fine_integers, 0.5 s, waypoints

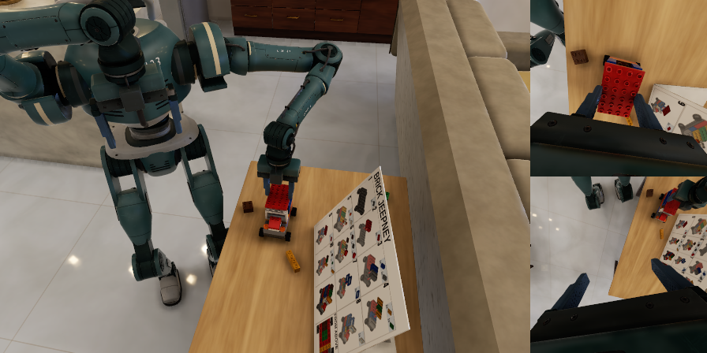R 416 15 505, 0 0 -100, 0 100 0, 110. L 315 314 130, 0 0 -100, 53 85 0, 57. Base. Camera 1013 58 929, -68 21 -70, 32 95 -3
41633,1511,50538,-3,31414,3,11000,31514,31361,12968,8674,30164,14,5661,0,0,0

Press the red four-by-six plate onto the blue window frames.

41639,1482,50528,-6,31410,1,11000,31565,31493,12074,8805,30125,14,4669,-18,6,-1
